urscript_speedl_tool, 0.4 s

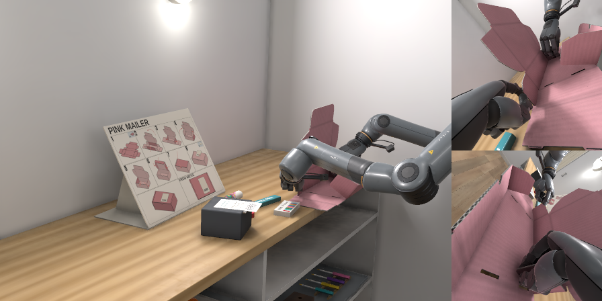R 423 536 2004, -29 93 23, -76 -8 -64, 0, tips 16 39 123, 24 53 124, 6 53 125, -13 54 122. L 224 539 1752, 1 93 37, -3 37 -93, 0, tips 35 -77 94, 30 -110 120, 6 -40 65, -13 -37 59. Base. Camera 1406, 0 22 98, 100 -2 0

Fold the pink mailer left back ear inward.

speedl(in_tool([0.000, 0.000, 0.000, 0.00, 0.00, 0.00]), a=5) # right
rq_move(255) # right
set_thumb([0.000, 0.000, 0.000]) # right
set_index([0.000, 0.000, 0.000]) # right
set_middle([0.000, 0.000, 0.000]) # right
set_ring([0.000, 0.000, 0.000]) # right
speedl(in_tool([0.112, 0.017, -0.008, -0.09, -0.07, -0.13]), a=5) # left
rq_move(255) # left
set_thumb([0.000, 0.000, 0.000]) # left
set_index([-0.001, 0.003, 0.001]) # left
set_middle([0.000, 0.000, 0.000]) # left
set_ring([0.000, 0.000, 0.000]) # left
set_base([0.000, 0.000, 0.000])
